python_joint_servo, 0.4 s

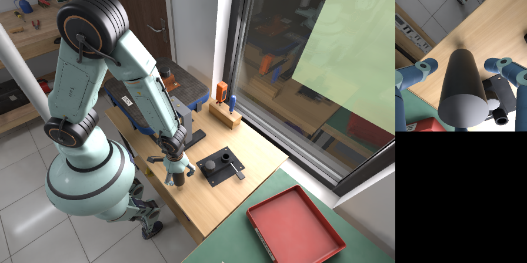R joints 50 23 138 13 16 -83, 199 -250 149, 0 1 -100, 94 34 0, 71, tips 0 -43 146, 37 22 146, -38 22 146. Torso joints 316. Base. Camera 12 -586 916, 40 46 -79, 75 -66 0
arm.servo_j([0.878, 0.406, 2.416, 0.235, 0.287, -1.444])
arm.gripper.move(0.071)
arm.move_thumb(0.000, -0.043, 0.146)
arm.move_index(0.037, 0.022, 0.146)
arm.move_middle(-0.038, 0.022, 0.146)
torso.move(0.316)
base.move(0.000, 0.000, 0.000)

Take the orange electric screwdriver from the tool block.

arm.servo_j([0.866, 0.221, 2.380, 0.136, 0.502, -1.318])
arm.gripper.move(0.075)
arm.move_thumb(0.000, -0.046, 0.146)
arm.move_index(0.039, 0.023, 0.146)
arm.move_middle(-0.039, 0.023, 0.146)
